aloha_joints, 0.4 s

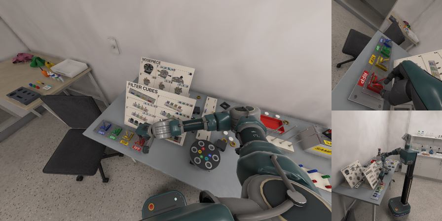R joints 58 40 -94 116 26 -46 48, 438 35 66, 7 8 -99, 68 72 11, 5, tips 15 35 124, 15 64 125, 7 46 66, -10 42 58, -22 41 52. Torso joints 824. Base. Head -14 51. Camera 127 -22 679, 61 -15 -78, -24 -97 0
[1.013, 0.702, -1.641, 2.024, 0.449, -0.796, 0.844, 0.05, 0.015, 0.035, 0.124, 0.015, 0.064, 0.125, 0.007, 0.046, 0.066, -0.010, 0.042, 0.058, -0.022, 0.041, 0.052, 0.824, 0.000, 0.000, 0.000, -0.244, 0.890]

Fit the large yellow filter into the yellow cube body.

[1.230, 0.750, -1.594, 2.180, 0.715, -0.925, 0.809, 0.05, 0.015, 0.032, 0.125, 0.015, 0.062, 0.125, 0.006, 0.043, 0.073, -0.009, 0.039, 0.064, -0.021, 0.040, 0.059, 0.823, 0.000, 0.000, 0.000, -0.244, 0.890]
